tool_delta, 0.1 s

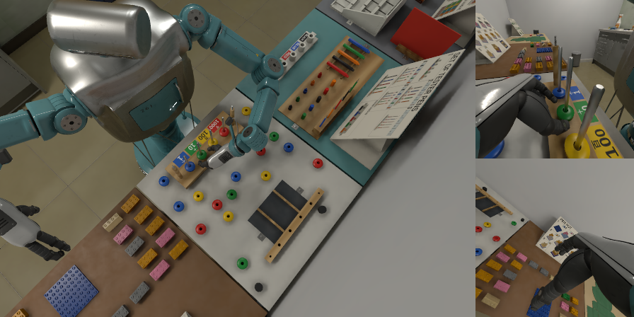R -415 665 46, 0 100 0, 68 0 -73, 96, tips 15 -12 123, 21 106 124, 4 106 125. L -111 1008 333, -54 77 34, 54 0 84, 28, tips 15 -17 124, 15 -77 126, 7 -43 71. Base. Camera 1882, 1 95 31, 100 -1 0

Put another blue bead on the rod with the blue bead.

R500500500 L487500466500500500501t500500500i500499500m499500503
